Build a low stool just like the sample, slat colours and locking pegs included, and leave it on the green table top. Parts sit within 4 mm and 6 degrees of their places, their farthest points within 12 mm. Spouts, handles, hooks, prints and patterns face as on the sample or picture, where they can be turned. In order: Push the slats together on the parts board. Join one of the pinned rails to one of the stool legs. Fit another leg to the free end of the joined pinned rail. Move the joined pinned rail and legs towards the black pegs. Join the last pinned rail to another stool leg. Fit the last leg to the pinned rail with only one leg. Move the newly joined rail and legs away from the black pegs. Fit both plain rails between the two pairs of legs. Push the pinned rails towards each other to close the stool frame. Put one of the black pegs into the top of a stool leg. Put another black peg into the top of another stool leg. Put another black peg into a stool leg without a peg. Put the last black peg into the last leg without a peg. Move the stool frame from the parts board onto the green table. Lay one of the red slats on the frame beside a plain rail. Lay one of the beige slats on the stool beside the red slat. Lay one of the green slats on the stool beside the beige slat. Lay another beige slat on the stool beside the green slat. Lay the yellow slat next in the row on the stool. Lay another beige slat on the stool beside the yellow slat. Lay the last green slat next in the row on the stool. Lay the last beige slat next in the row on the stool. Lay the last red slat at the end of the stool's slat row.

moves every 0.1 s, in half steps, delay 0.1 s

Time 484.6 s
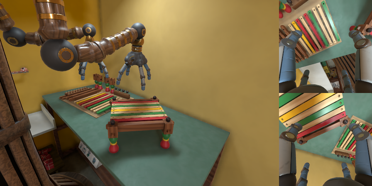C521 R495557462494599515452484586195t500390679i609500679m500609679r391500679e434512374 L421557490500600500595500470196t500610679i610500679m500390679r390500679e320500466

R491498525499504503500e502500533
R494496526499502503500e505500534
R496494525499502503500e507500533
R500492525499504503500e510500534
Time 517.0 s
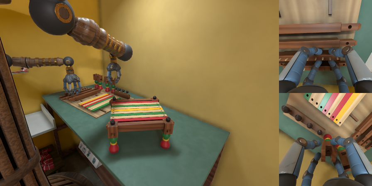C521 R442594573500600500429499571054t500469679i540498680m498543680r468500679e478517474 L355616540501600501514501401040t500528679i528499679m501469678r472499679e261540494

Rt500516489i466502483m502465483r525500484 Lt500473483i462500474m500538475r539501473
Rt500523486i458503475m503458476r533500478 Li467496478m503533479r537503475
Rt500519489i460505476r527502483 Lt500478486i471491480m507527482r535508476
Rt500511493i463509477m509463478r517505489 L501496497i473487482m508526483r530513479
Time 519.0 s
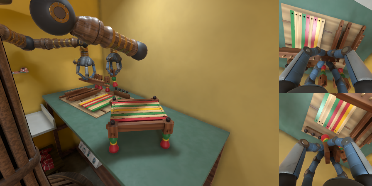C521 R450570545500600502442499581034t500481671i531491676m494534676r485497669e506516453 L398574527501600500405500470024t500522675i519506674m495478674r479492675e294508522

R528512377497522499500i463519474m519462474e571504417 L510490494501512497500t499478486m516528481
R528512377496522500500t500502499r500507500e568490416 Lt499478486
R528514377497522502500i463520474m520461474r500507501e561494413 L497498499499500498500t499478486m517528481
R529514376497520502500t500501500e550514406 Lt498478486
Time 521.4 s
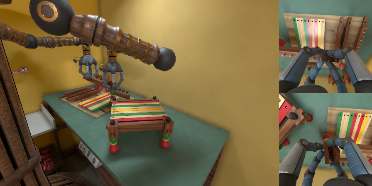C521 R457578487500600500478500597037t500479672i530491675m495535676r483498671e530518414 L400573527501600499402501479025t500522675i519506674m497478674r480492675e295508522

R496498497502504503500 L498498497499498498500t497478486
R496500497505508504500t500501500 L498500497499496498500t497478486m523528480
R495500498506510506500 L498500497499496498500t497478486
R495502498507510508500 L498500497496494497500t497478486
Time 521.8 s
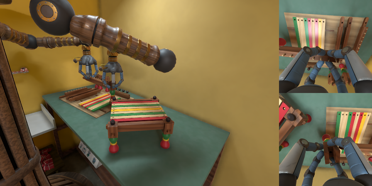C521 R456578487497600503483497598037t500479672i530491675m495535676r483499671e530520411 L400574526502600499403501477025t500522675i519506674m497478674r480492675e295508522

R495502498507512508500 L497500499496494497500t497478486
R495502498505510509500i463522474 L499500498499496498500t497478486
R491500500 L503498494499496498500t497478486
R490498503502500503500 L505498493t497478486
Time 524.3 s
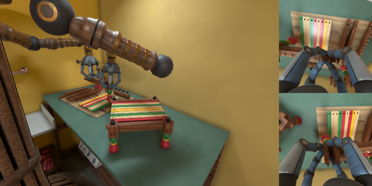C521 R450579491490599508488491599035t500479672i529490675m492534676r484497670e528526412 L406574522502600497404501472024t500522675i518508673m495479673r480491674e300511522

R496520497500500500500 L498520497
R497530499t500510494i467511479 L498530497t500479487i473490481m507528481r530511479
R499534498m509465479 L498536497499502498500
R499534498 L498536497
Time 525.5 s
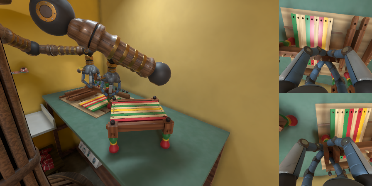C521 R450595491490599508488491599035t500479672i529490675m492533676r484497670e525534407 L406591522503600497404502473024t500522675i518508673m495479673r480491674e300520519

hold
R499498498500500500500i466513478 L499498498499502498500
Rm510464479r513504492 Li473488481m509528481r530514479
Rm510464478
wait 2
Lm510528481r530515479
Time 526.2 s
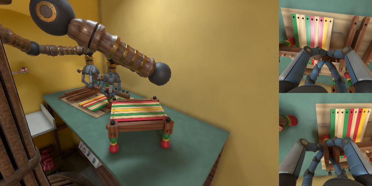C521 R450595491490599508487491599035t500479672i529490675m492533676r484497670e525534407 L406591522503600496404502473024t500522675i518508673m495479674r480492674e299520519

hold
Rt501509495r512504493
Rt501508495i467508479m505466480r511503494
Rt500504498i485504493m504484493r505502497 Lt499478486i473487481r530516479
Rt500500499i500501500m501500500r500501500
Rt500499500i501501500m501501500r499500500 L499498498
Rt500499500i501501500m501501500r498500500
Rt500498500i501501500m501501500r498501500
Rt500496500i503501500m501503500r496501500
Rt500482504i513505501m504513501r480502505
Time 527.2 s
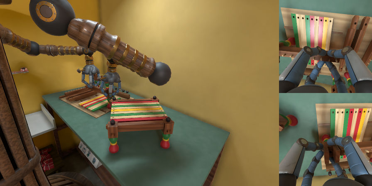C521 R450595491490599508487491599041t500476672i533489676m492537676r481497670e525534407 L406591522503600497404502473024t500522675i518508673m495479674r480492674e299520519

Rt500477506i519509503m507517502r475502507 Lt499478486i473486481m511528481r530517479
Ri518510503m506512502r478502507
Rt500491503i507506502m504504502r486502504
Ri500502501m502498501
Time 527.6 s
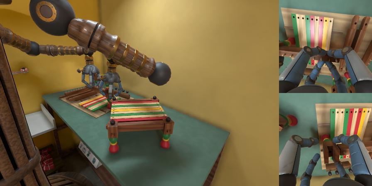C521 R450595491490599508488491599079t500453678i551499679m499551678r456499678e525534407 L406591522503600497404502473024t500522675i518508673m495479674r480492674e299520519

Rr496501501 Lt499478486i473485481m512528481r529518479
Rt500499500
hold
R497496499497496495500
R497494502494490490500
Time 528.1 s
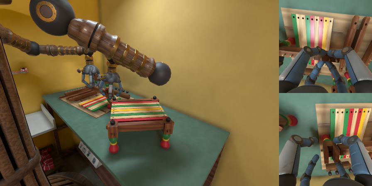C521 R450595491491599507487492599078t500451679i549500679m500549679r452500679e525533409 L406591522503600497404502473024t500522675i518508673m496479674r480492674e299520519

R497492504492488486500 Lt499478486i473484481r529519479
R497490502492488486500
R497490499494490490500
hold
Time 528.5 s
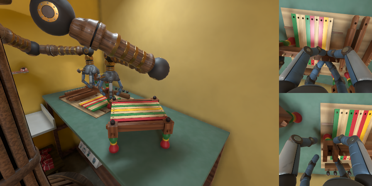C521 R450594491500600501478499598078t500451679i549500679m500549679r452500679e524528418 L406591522503600496404502473024t500522675i518508673m496479674r480492674e300520519

hold
hold
Lt499478486m513528481r529520479
hold
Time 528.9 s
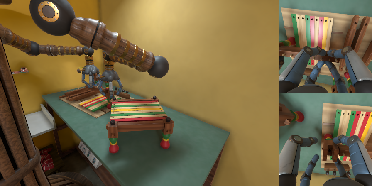C521 R451594491501600501477500597078t500451679i549500679m500549679r452500679e524528418 L406591522503600497404502473024t500522675i518508673m496479674r480492674e299520519

hold
R499498494498502501500
Lt499477486i473483481r529521480
R497498495500502500500
hold
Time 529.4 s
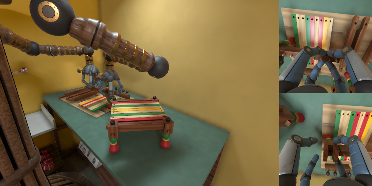C521 R451593491500600500478500598078t500451679i549500679m500549679r452500679e524528418 L406591522503600496404502473024t500522675i518508674m496479674r480492674e299520519

hold
hold
R498500497500502500500
Lt499477485i473482480r529522479
hold
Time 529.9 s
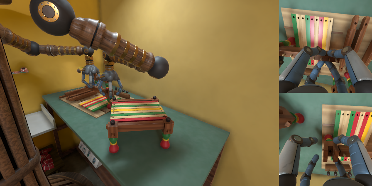C521 R450594490500600500479500598078t500451679i549500679m500549679r452500679e524528417 L406591522503600496404502473024t500522675i518508674m496479674r480492674e299520519

hold
Rt500505500i494500500m500495500r506500500
Rt500510500i488500500m500489500r511500500
Rt500511500i487500500m500488500r512500500
Rt500511501i487500500m500501500r512500500
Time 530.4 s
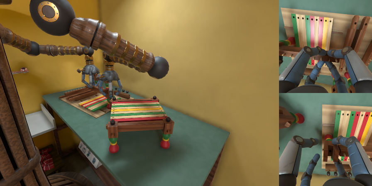C521 R450594490500600500479500598063t500460679i541499680m499543680r461500679e524528417 L406591522503600496404502474024t500522675i518508674m496479674r480492674e299520519

R499498498t500502500i496501499m501497499r501500500 Lt499477485i472481480m514528481r529523479
Rt500504497i487501494m501486495r508500496
Rt500512492i474501486m502470487r521500488
Rt500523487i461502476m502458477r534500479
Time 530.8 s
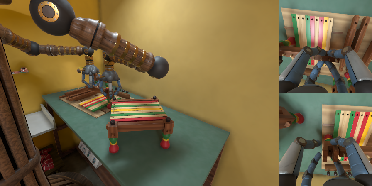C521 R450594490500600500479500598051t500469675i537496679m497540678r473500675e524528418 L406591522503600496404502474024t500522675i518508674m496479674r481492674e300520519

Rt500519489i460504476m503459477r529500482
Rt500511494m506464480r522503486
Rt500507496m509467481r516506490 Lt499477485i472480480r529524479
Rm510467481r515507491
Rm511467481
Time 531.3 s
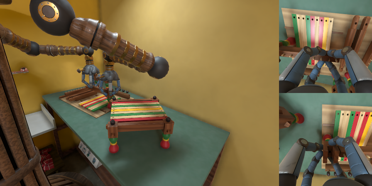C521 R450594490500600500479500598034t500479670i534493676m492532675r483495670e524528417 L406591522504600496404503474024t500522675i518508674m496479674r480492674e299520519

Ri463508478r515508491
Rm512467481
Ri462508477
Rm513466480r514509491 Lt499477484m515528480r528525479
Lt499477484
Lt499477484i472479479
Rm514466480r514509492 Lt499477485r528526479
Ri461508476m514465479
Rt500506497r513510492
Rm515465479 Lt499477485
Lt499488493i485489491m505516491r517511490
Rm515464478 Lt500500499i499500500m500501500r501500500
Ri460508475m516464478r512511493 Lt500501500i501500500m500499500r499500500
Lt500501500i501499500m501499500r499501500
Rm516464477 L499492498t500501500i502499500m501498500r498501500
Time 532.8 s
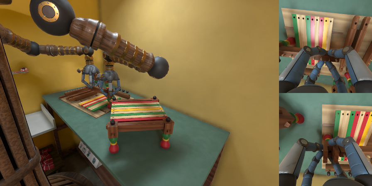C521 R450594490500600500480500598034t500479671i534493676m493533675r483495670e524528417 L406591522504600496404502474028t500525676i520509674m495477675r479490675e299520519

L499478498t500502500i502499500m501498500r498502500
Ri460509474m517464477r511512493 L496460509t500511501i514496502m503488502r486504502
Rt500505497m517463477 L490448531500502500500t500521502i524493503m503481503r478507503
Ri459512474r510510494 L481454561t500519502i523494503m503480503r478506503
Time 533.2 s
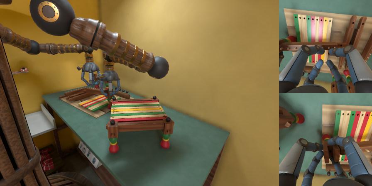C521 R451594490501600500479501598034t500480670i533489676m499534676r484498669e524528418 L405584525503600497403502474051t500537677i533505676m498466676r467495677e299516521

Ri460515474m510464477r509508495 L475476594501504502500t500511502i515496502r486505502e493468508
Ri460516474m508463476 L472492614503506501500m501493501e498470508
Rt500503499i460517474m508462476r508506496 L469494618503504501500e502476508
Ri460518474 L469494616503504501500i501499501m501498501r498501500e508482507
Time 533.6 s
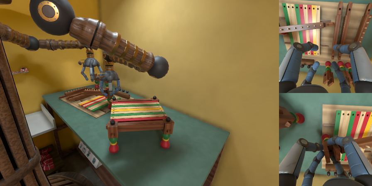C521 R450594490501600500479501598035t500480670i533488676m499534677r484499669e524528418 L400580549502600497403502477075t500548679i547501678m499453678r453499679e297510522

Rm508462475 L471492617503506501500e518478508
Ri460519474m508461475r507506496 L471492617503506501500e528476509
L469494618505504502500e535478510
Ri461520475 L469494618505504502500e544480510
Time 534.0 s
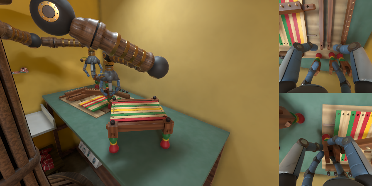C521 R450594490501600500479501598035t500480670i533489676m498534676r484498670e524528418 L393579576501600497402501481076t500548679i548500679m500452679r452500679e302504524

Rt500503499r507506496 L471494617505504502500e556480510
Rt501502499i461520475m509462475 L473492611505504502500e567480509
Rr507505496 L474492601505504502500e577484507
Ri461520475 L479496581505504502500e573486503
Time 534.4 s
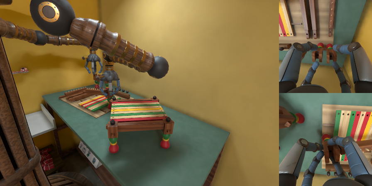C521 R450594490501600500479501598035t500480670i533491676m496534676r483498670e524528418 L387578602500600498401500485076t500548679i548500679m500452679r452500679e315500526

Ri462520475m511461474 L485498552
Rr507506497 L491496525
Rt501501500 L497498506
Rt501501500m513462475 L499498498
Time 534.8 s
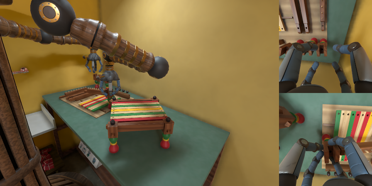C521 R450594490501600500479501598034t500480670i533492676m495534676r483497670e524528418 L385578609500600500401500486076t500548679i548500679m500452679r452500679e322498526

Rt501501500i462520475
hold
hold
hold
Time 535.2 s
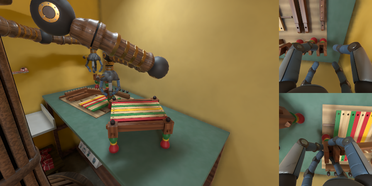C521 R450594490501600499479501598035t500480671i533492676m494534676r483497671e524528418 L385578609500600500401500486076t500548679i548500679m500452679r452500679e321498526

Rt501500500i463521476m514462475r507507497 L500498496
Rt501500500r506507497
Rt501500500
Rt501500500
Rt501500500m515462475
Rt501500500 L498500497
Rt501500500r505507497 L497508495500502500500
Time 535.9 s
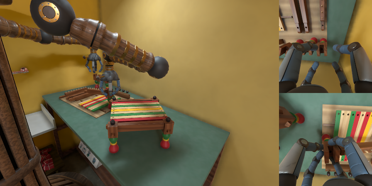C521 R450594490501600499479501598035t500479671i533492676m495534676r483497671e524528418 L386578609500600500401500486076t500548679i548500679m500452679r452500679e321498526

Rt501500500 L497518495
L497528495
Rr505507498 L498532497
Rt501500500m515462474 L498534497
